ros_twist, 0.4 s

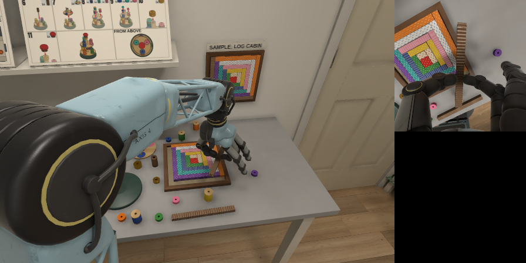R 670 -100 96, 14 -8 -99, -13 -99 6, 10, tips 0 -18 158, 30 98 175, 0 15 161, -30 98 175. Camera 92 -165 679, 75 19 -63, 25 -97 1

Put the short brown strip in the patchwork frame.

twist: {linear: {x: -0.076, y: 0.076, z: -0.009}, angular: {x: 0.02, y: -0.01, z: -1.21}}
gripper: {position: 0.000}
thumb: {thumb_x: 0.000, thumb_y: -0.002, thumb_z: -0.001}
index: {index_x: 0.000, index_y: 0.016, index_z: -0.010}
middle: {middle_x: 0.000, middle_y: 0.000, middle_z: 0.000}
ring: {ring_x: 0.000, ring_y: 0.016, ring_z: -0.010}
